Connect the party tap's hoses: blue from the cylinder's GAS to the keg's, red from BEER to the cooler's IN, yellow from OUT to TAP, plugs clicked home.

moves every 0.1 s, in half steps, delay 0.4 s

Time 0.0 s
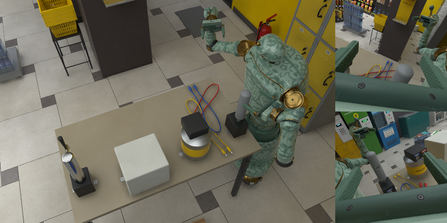C552 R562775604500508400400509501110e572842669 L598776488437507577577492564110e646843439

hold
R502492501e508492507 L502492501e521488492
R504478501e520474518 L506478502e554464481
R508460502499500502500e526456525 L508460502499500502500e571442478
R508450502e524446524 L506450502e568428481
R502452501e521446519 L502452501e558430486
R496458499e520448516 L498456499e553434491
R496468499e521458513 L496468499e549442496
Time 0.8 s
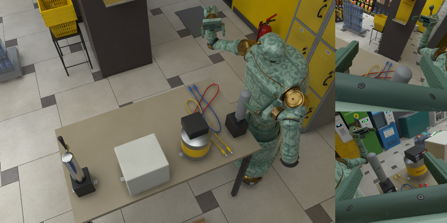C552 R562771604500507400400509501110e574839671 L598773488437507577577492564110e651839437

R496484499e521474508 L496484499e546456499
L498498499501500498500e530478498
hold
hold
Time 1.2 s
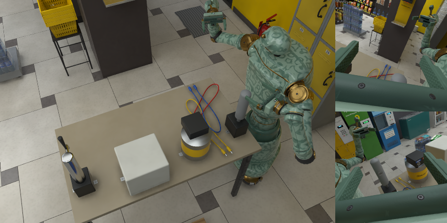C552 R563762604500507400400508501110e579827675 L599764489437507577577492564110e664824434

hold
hold
B498502500
B494507500
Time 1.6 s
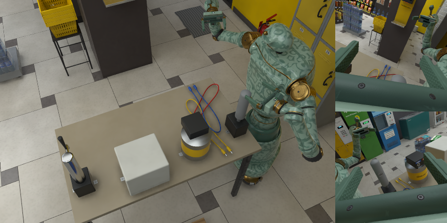C552 R562761604500507400400509501110e582824676 L598762488437507577577491564110e671818433

B489513500
B483519500
B479524500
B475528501
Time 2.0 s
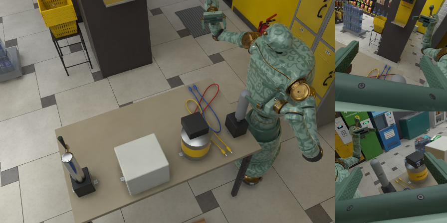C552 R562761604500507400400509501110e582824676 L598762488437507577577491564110e671818433

B472532501
B470535500
L502498499 B468536500
B468536501
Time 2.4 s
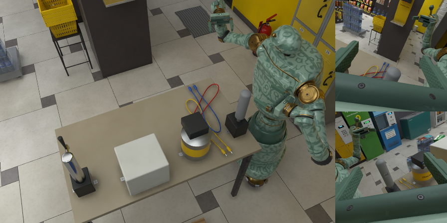C552 R574760598500507400400509501110e591824672 L610762483437507577577491564110e681818428

R499500502501500498500 B469536501
B471533500
B473530500
B477527500
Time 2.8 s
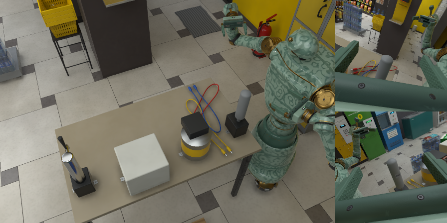C552 R592760589500507400400508501110e609824663 L629762474437507577577491564110e699818420

B481522500
B486516500
B491509500
hold
